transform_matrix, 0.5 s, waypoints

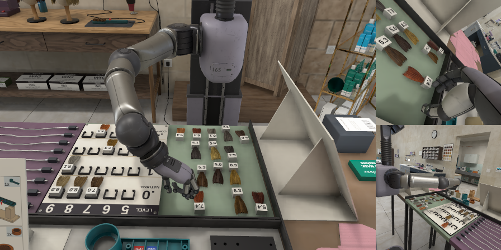R 602 -142 927, 0 -2 -100, 21 98 -2, 34, tips 13 16 105, 20 62 106, 5 62 106, -8 34 55. Base. Camera 1037 -125 1433, -82 0 -58, -1 100 1
matrix: -0.977 0.212 -0.004 0.602 0.212 0.977 -0.016 -0.142 0.001 -0.017 -1.000 0.927; gripper: 0.034; thumb: 0.013 0.016 0.105; index: 0.020 0.062 0.106; middle: 0.005 0.062 0.106; ring: -0.008 0.034 0.055
base: 0.000 0.000 0.000

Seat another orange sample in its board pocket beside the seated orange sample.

matrix: -0.999 -0.042 0.005 0.606 -0.042 0.999 0.002 -0.092 -0.005 0.002 -1.000 0.904; index: 0.020 0.061 0.106; middle: 0.005 0.062 0.105
